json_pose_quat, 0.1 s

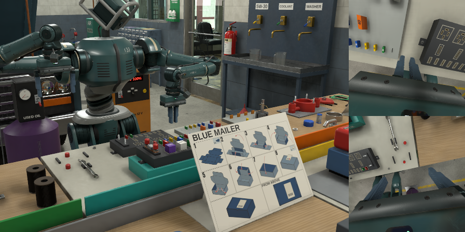R 336 -338 1125, 1 0 -100, -2 -100 0, 110. L 340 171 924, 1 0 -100, -2 -100 0, 14. Base. Camera 1672 -718 1431, -79 53 -29, 56 83 0
{"right": {"position": [0.336, -0.338, 1.125], "rotation": [0.001, 1.000, -0.009, 0.003], "gripper": 0.110}, "left": {"position": [0.340, 0.171, 0.924], "rotation": [0.001, 1.000, -0.009, 0.004], "gripper": 0.014}, "base": [0.000, 0.000, 0.000]}

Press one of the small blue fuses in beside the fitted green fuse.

{"left": {"position": [0.340, 0.221, 0.921], "rotation": [-0.001, 1.000, -0.008, 0.003]}}
